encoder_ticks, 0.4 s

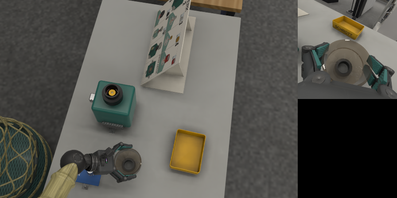R joints 111 44 54 121 29 56 99, 807 -140 64, 82 10 -57, 11 -99 -1, 103. Torso joints 467. Camera 868 -387 1275, 1 39 -92, 100 -3 0
3315,2551,2666,3424,2382,2683,3178,103,467

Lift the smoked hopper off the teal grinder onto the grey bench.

3315,2552,2666,3424,2383,2681,3178,112,466
